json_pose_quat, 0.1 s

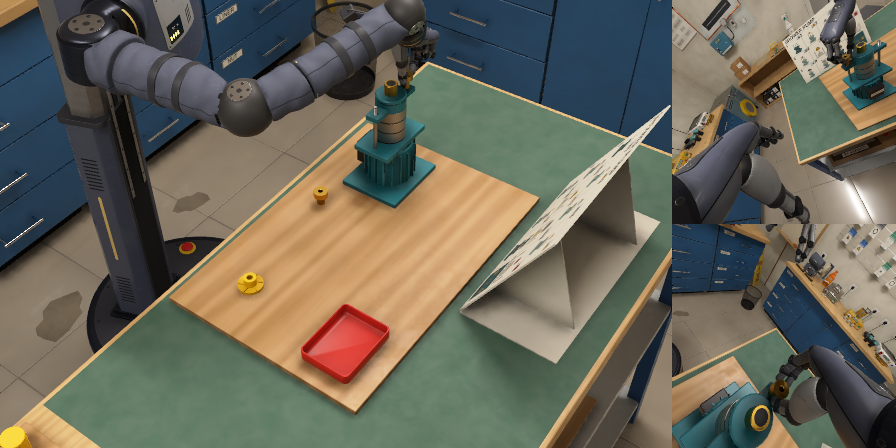R 580 16 238, 0 0 -100, -2 100 0, 19, tips 15 30 124, 23 65 125, 6 64 124, -10 42 56, -22 42 51. L 393 327 331, 0 0 -100, -99 17 0, 96, tips 15 12 123, 21 -106 124, 4 -106 125, -13 -107 122, -28 -104 102. Base. Camera 908 -1399 1261, -23 68 -70, 96 29 -3
{"right": {"position": [0.580, 0.016, 0.238], "rotation": [0.002, 0.012, -1.000, -0.001], "gripper": 0.019, "thumb": [0.015, 0.030, 0.124], "index": [0.023, 0.065, 0.125], "middle": [0.006, 0.064, 0.124], "ring": [-0.010, 0.042, 0.056], "little": [-0.022, 0.042, 0.051]}, "left": {"position": [0.393, 0.327, 0.331], "rotation": [0.001, 0.644, -0.765, -0.002], "gripper": 0.096, "thumb": [0.015, 0.012, 0.123], "index": [0.021, -0.106, 0.124], "middle": [0.004, -0.106, 0.125], "ring": [-0.013, -0.107, 0.122], "little": [-0.028, -0.104, 0.102]}, "base": [0.000, 0.000, 0.000]}

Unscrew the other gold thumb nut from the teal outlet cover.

{"right": {"position": [0.580, 0.018, 0.238], "rotation": [0.002, 0.090, -0.996, 0.000], "gripper": 0.018, "thumb": [0.015, 0.029, 0.124], "index": [0.023, 0.066, 0.125], "middle": [0.006, 0.065, 0.124], "ring": [-0.010, 0.041, 0.056]}, "left": {"position": [0.392, 0.328, 0.331]}}
